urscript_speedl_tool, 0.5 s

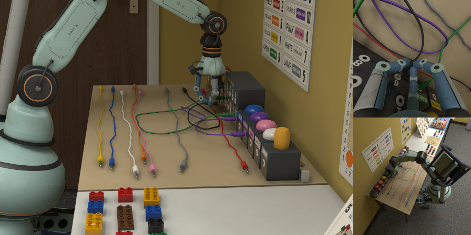R 112 507 1829, -2 100 0, -29 0 96, 6, tips 0 -14 146, 7 7 145, -5 7 143. Base. Camera 1292, 0 29 96, 100 -1 0

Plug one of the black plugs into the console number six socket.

speedl(in_tool([-0.037, -0.007, -0.001, 0.02, -0.13, -0.02]), a=5)
rq_move(226)
set_thumb([0.000, 0.008, -0.006])
set_index([-0.009, -0.006, -0.011])
set_middle([0.010, -0.006, -0.010])
set_base([0.000, 0.000, 0.000])
